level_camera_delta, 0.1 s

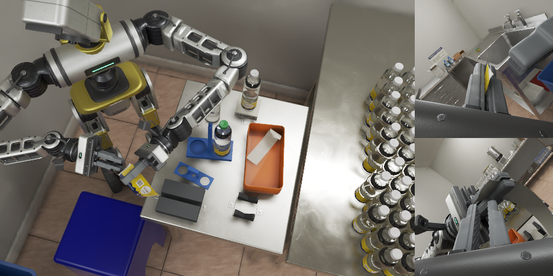R -246 1033 407, 93 -10 -34, -20 64 -74, 12. L -222 1034 363, -67 0 -74, -48 77 43, 2. Base. Camera 1393, 0 90 43, 100 0 0

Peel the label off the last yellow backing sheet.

L500500500500500500499
